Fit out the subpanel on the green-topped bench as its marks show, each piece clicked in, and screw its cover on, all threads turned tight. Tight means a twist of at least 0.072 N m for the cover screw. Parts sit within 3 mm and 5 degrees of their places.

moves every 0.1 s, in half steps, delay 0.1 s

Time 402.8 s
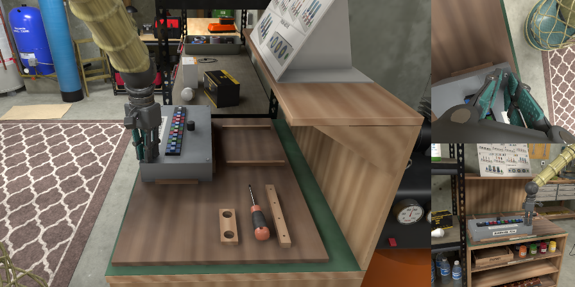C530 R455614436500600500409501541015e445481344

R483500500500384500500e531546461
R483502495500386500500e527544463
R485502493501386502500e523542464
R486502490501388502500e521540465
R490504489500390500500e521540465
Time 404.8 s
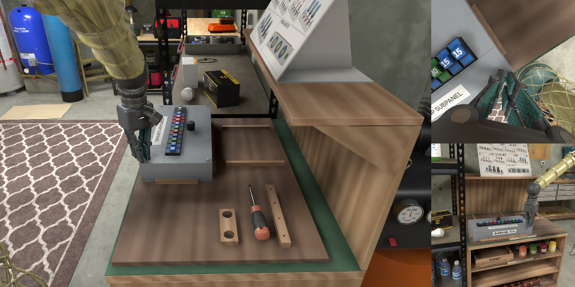C530 R451615436500600500418500443007e453493334

R515504499497620499500e473456537
R516504497497622499500e467452539
R514504491497622499500e462448543
R513504489497624499500e458446544
R510504486497622499500e454446550
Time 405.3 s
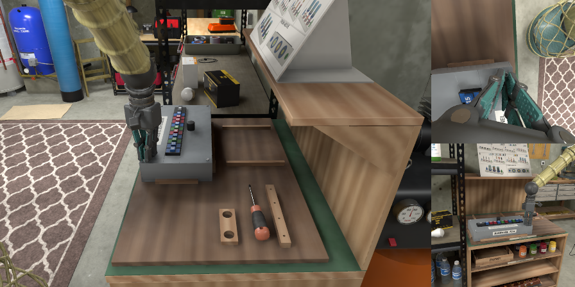C530 R455615436500600501411500546007e446481343

R507504483497622499500e449444554
R502504482498624501500e445446560
R500504481498624501500e441448566
R493504481496624501500e438452571
R491504482496624501500e435456574
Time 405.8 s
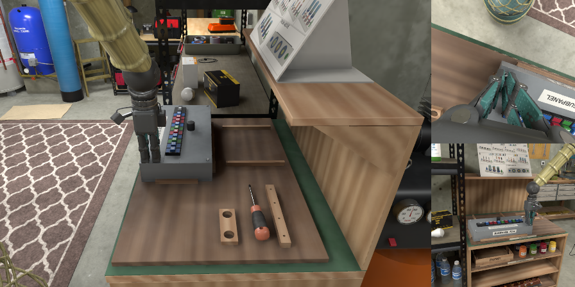C530 R458615432500600501502499600007e433467356

R486504484496624501500e436462576
R485504486496622501500e438468575
R482504491499622503500e436474578
R481504494498624501500e435480580
R480504498498624501500e435484580
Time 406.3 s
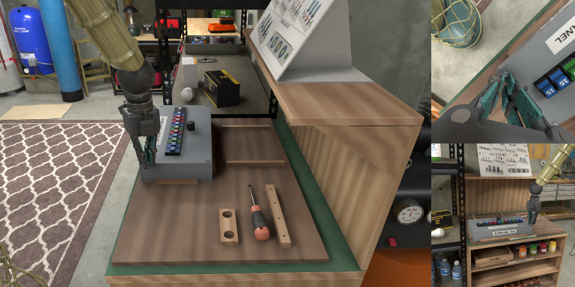C530 R455615428500600501591500542007e415457375

R482504502498622501500e437490580
R485504505498608501500e443496573
R489504506498588501500e445502573
R493504505498558501500e454504561
Re477504536
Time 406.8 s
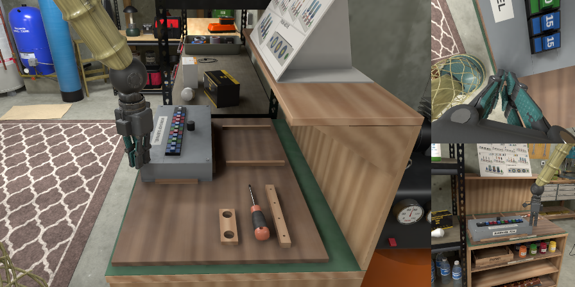C530 R451615429500600501588500452007e399455394

hold
hold
R500504500500504500510
R500504500500504500509
hold
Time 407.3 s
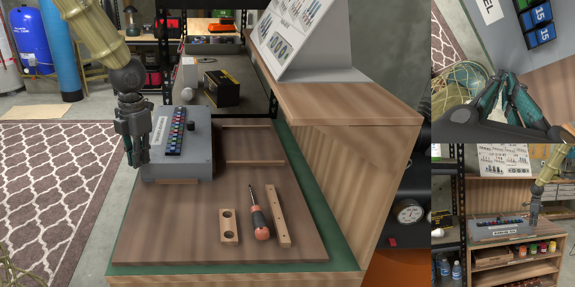C530 R450615429500600501578500438007e396455398

hold
R502504499
R504502499498484501500
R508500497498458501500
R511498496500426500500
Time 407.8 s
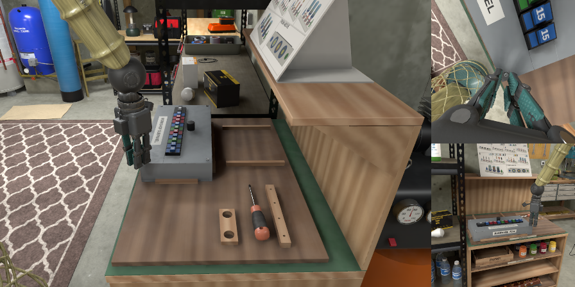C530 R450615429500600500581500441016e397455397

R516500497500400500500e555502434
R518500498500386500500e566506423
R518500502500382500500
R517500507501382502500
R514500510501382502500e567524425
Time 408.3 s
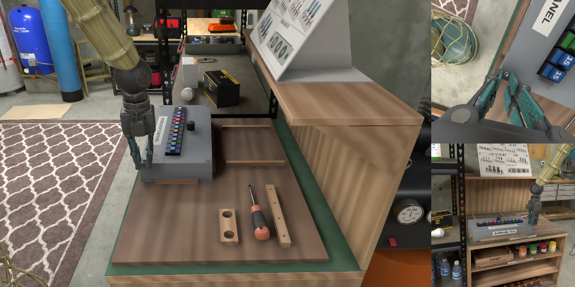C530 R454615428500600500596500529016e410456381

R511500513500380500500e567528425
R509500514502382499500
R506500517503380501500
R502500518501382502500e562544436
R498502518500382500500e560548441
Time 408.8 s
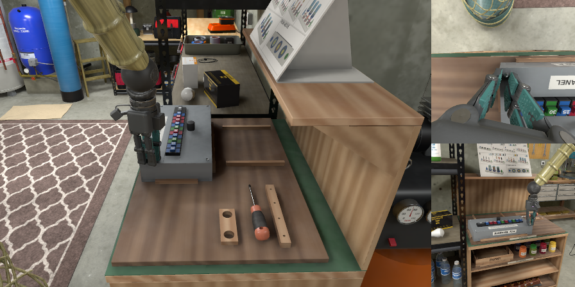C530 R457614431500600500516500599016e428464361

R493500517500380500500e556550444
R489500517500380500500e553552447
R488500513503382501500e548552451
R484502510501382502500e543552455
R483500506500382500500e540550458
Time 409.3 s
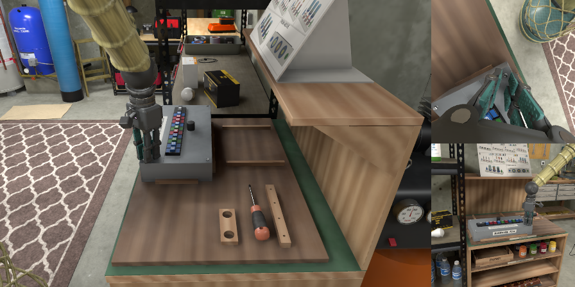C530 R456614436500600500419500558016e443477347

R482500504500382500500e535548460
R481500500501384502500e531546461
R482502496501386502500e529546462
R485502493503386501500e525542463
R488504489501388502500e524542466
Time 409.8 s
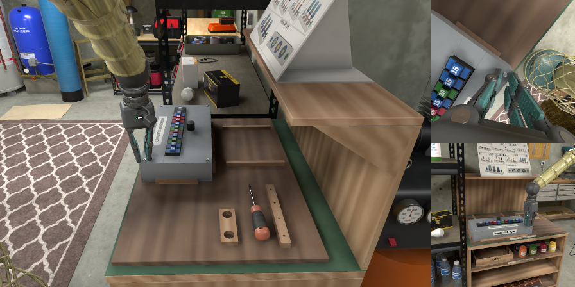C530 R451614436500600500411500455016e452490336

R489504487500388500500e520540467
R492504488500394500500e518538468
R494504489501412502500e514534474
R497504491501436502483e509524482
R496504495501466502500e504512492
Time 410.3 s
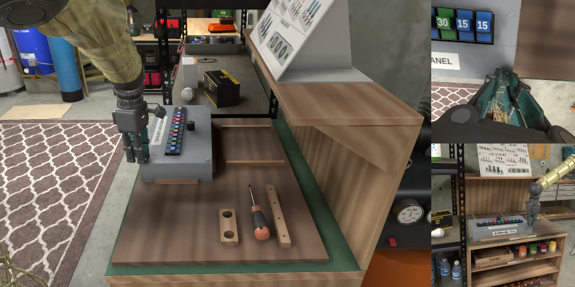C530 R449615433501600500487500401016e457500327

hold
R496504501498500501500
R496504501498510501500
R498504505498534501500e500494511
R499504509501562502500
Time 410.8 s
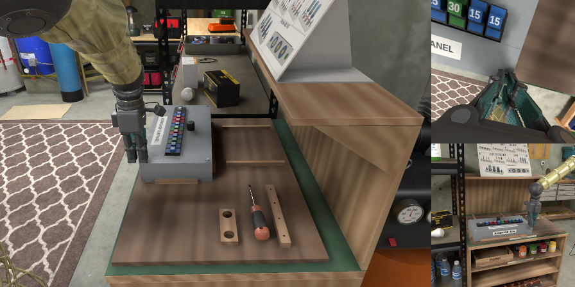C530 R449615432501600500500500400007e457500327

R502504512501588502500
R505504513498604501500e486468537
R507504513498612501500e485468535
R510504511500612500500e480464535
R512504509500612500500e477460536
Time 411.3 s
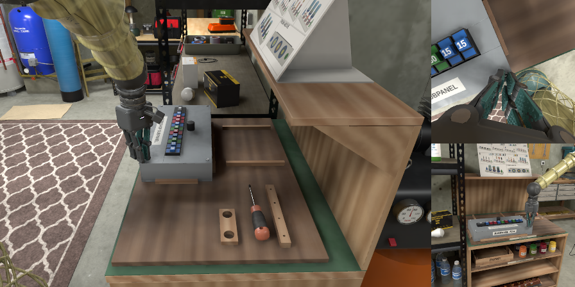C530 R450615435500600500429500429007e454494333

R514504504500614500500e475458537
R515504501497618499500e472454540
R516504497497622499500e468454541
R514504493498624501500e462450543
R513504489498624501500e455446548
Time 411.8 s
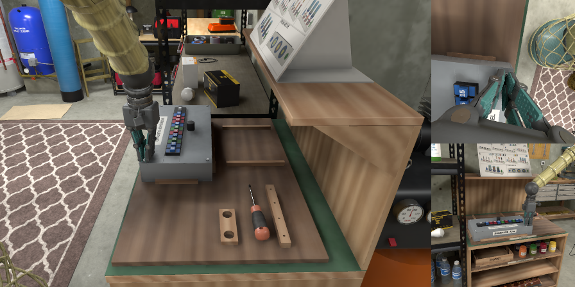C530 R455615436500600500404500526007e447483342

R510504486497622499500e452448551
R507504485497624499500e450448556
R502504482498624501500e446448562
R500504481498624501500e441450568
R495504480496624501500e436454571
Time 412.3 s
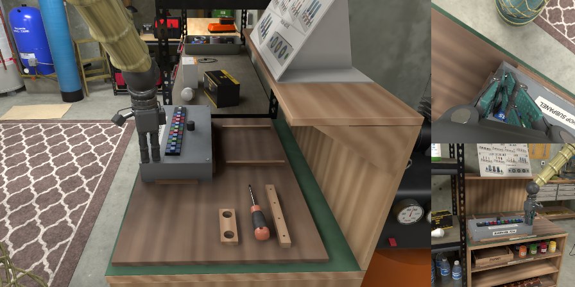C530 R458615433500600501482499598007e435469355

R491504482496622501500e435460574
R488504485496622501500e436464576
R485504486496624501500e438470577
R483504489498624501500
R483504493498622501500
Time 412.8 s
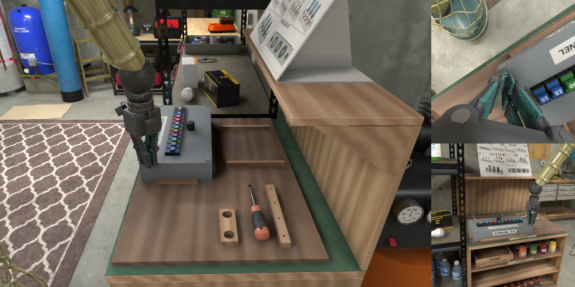C530 R456615429500600501581499559007e418458373

R482504498498622501500e435488580
R481504500498622501500e437494580
R484504503498606501500e444498571
R489504504498584501500e456502560
R492504503498552501500e474504539
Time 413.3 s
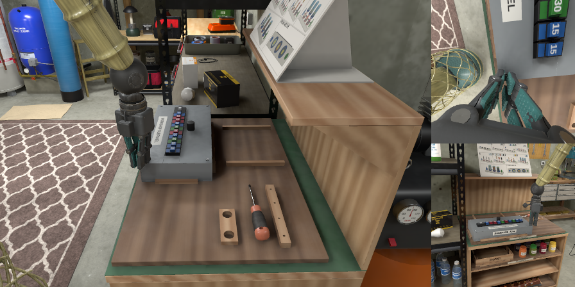C530 R451615429500600501590500457007e401454392

R496504501498524501500
hold
hold
R499504498498502501510
R499504498498502501509
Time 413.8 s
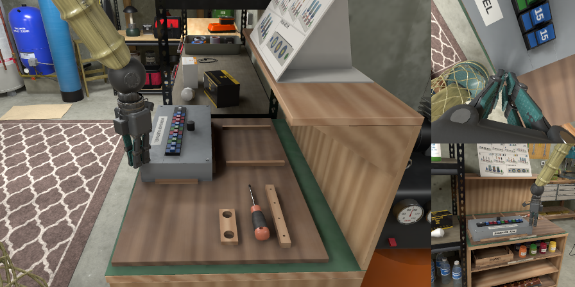C530 R450615429500600501578500438007e397455396

hold
hold
R502504499498494501500
R506500498498468501500
R509500497501440502500
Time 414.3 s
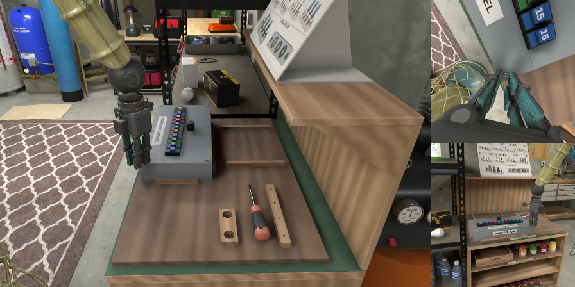C530 R450615429500600500580500439016e397455396

R513500495501410502500e552502437
R516500497500390500500e561506427
R518500502500382500500
R517500507500380500500
R516500509500382500500e566524428
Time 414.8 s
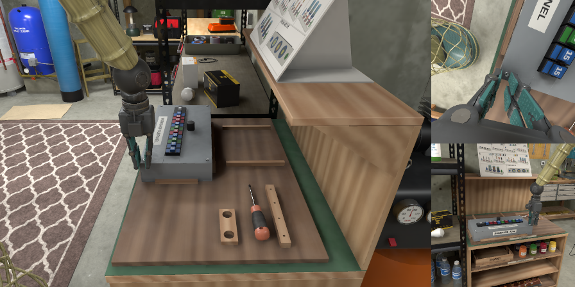C530 R454615428500600500598500520016e410456381

R512500511501382502500e569530425
R511500513501380502500e568536427
R508500516502382499500e564540430
R502500518502382499500e562544436
R498502518500382500500e561548440
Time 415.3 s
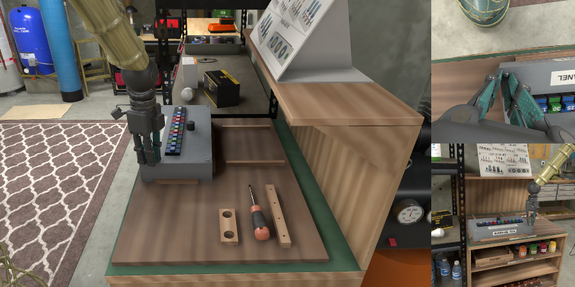C530 R457614431500600500525500597016e428464361

R495502517501382502500e558552443
R493500515501382502500e553554447
R488500515500380500500e549554453
R485502512500380500500e544552457
R482502509501382502500e539550461
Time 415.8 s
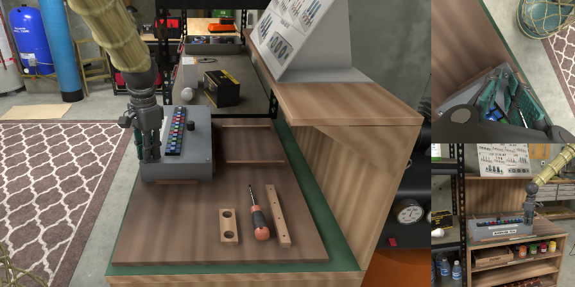C530 R456614435500600500424501565016e443478346

R480500505501382502500e535548462
R481500500501384502500e533546463
R482502498501386502500e530546464
R485502495500390500500e524542466
R487504492502390499500e522540467
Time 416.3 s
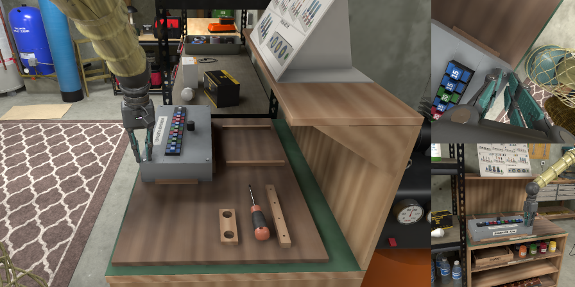C530 R452614436500600500407500462016e452490336

R488504489501392502500e520538467
R489506487501392502500e518538468
R493506487500404500500e515534471
R496506489500422500484e512528479
R498506494501450502500e507520485
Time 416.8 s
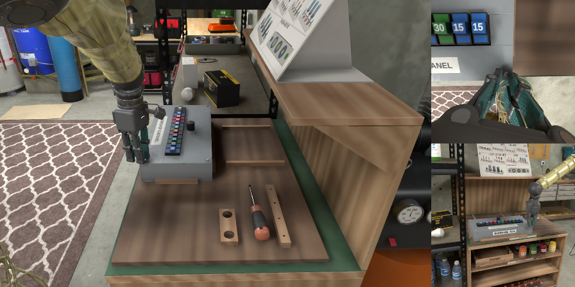C530 R449615433501600500480501402016e457500328

hold
R500504500498496501500
hold
R499504504501520502500
R501504508501548502500e496490514
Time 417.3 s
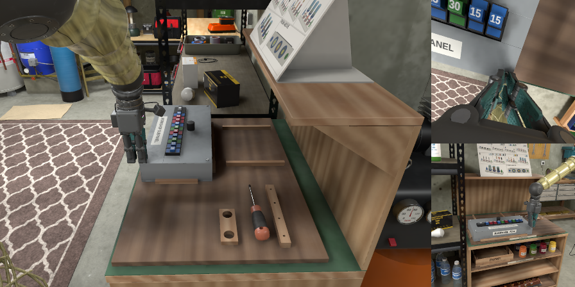C530 R449615432501600500503500400007e458502326

R502504512500576500500e492480524
R505504513498598501500e488470532
R507504514498608501500e485466535
R510504511500612500500e483464536
R512504509499612498500e480462535
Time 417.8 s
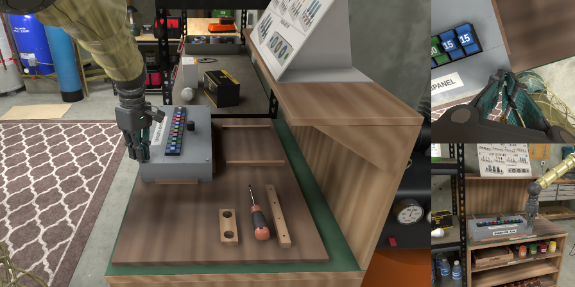C530 R450615435500600500437500422007e455496332

R515506505497614499500e477458536
R515504501498618501500e473456537
R516504497498620501500e469454539
R514506493497622499500e466450542
R513506489497624499500e460450544
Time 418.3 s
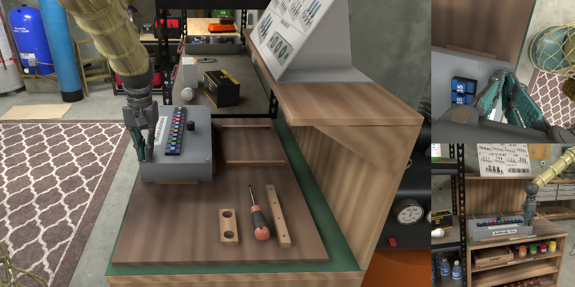C530 R454615437500600501401500515007e449485341

R510506486498624501500e457448547
R507506483498624501500e452448551
R502506482496624501500e449446559
R500506481496624501500e444448562
R495506480496622501500e441450568
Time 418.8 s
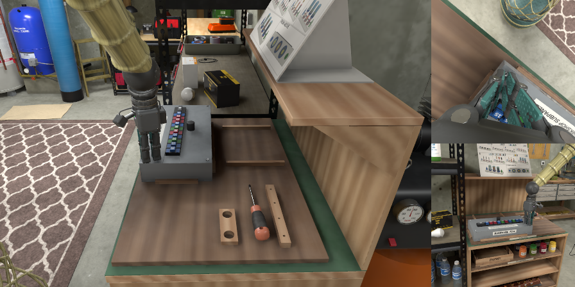C530 R458615434500600501471499596007e437471352

R491506482496624501500e439454573
R488504483496626501500e436458576
R485504486496624501500e436466578
R481504490498622501500e436472578
R481504494498624501500e435476580
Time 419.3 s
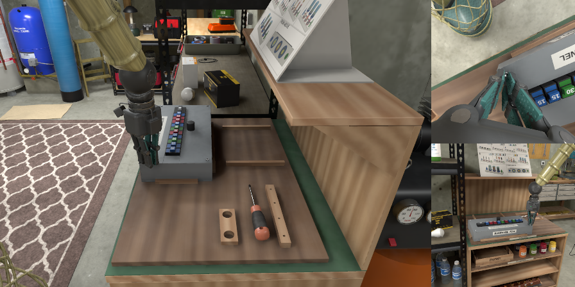C530 R456615429500600500573499568007e421459369

R482504496498624501500e434482583
R480504498498622501500e436488582
R483504500498616501500e439494579
R485504501498596501500e439500579
R490504501498570501500e449504567
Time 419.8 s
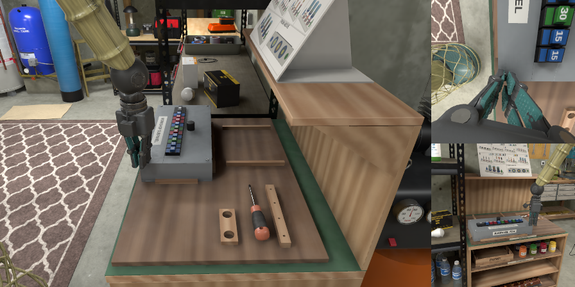C530 R452615429501600501594500465007e403454389

R494504502498538501500e472506542
hold
hold
R499504498498504501511
hold
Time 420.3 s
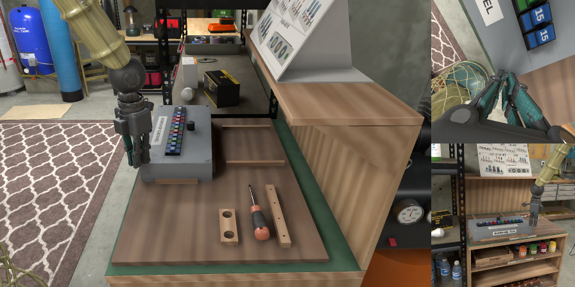C530 R451615429500600501579500438007e397455397

hold
hold
hold
hold
R500492500500500500500
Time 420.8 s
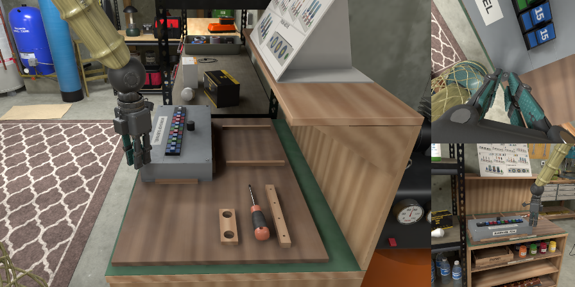C530 R450615429500600500578500438017e396455397

R502478499501494502500
R511468500500470500500
R518468502500444500500
R520474503498422501500
R525482504500410500500e549500434
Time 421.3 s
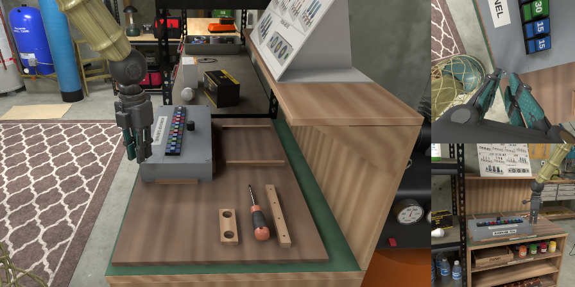C530 R452609429500600500590500457018e397452391

R527490503500404500500e561506425
R526494501500404500500
R524496502501404502500
R525498504501404502500e564522430
R525500504500404500500e565528432
